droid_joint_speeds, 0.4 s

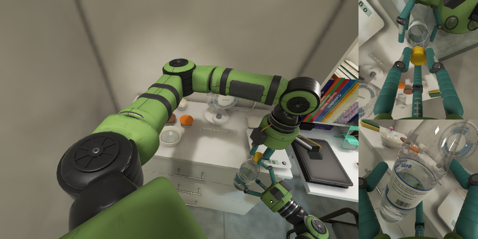R joints 22 -7 -19 59 -86 70 -159, 465 154 114, 1 100 0, 50 -1 87, 102. L joints 86 40 -82 108 89 -96 -160, 452 140 239, 0 0 -100, -74 -67 0, 30. Torso joints 740. Camera 97 67 661, 40 58 -71, 82 -57 0

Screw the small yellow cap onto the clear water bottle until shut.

[-0.09, 0.16, 0.11, 0.24, 0.02, 0.16, 0.12, 0.00, 0.00, 0.04, 0.00, -0.10, -0.01, 0.00, -0.04, 0.80, 0.001]
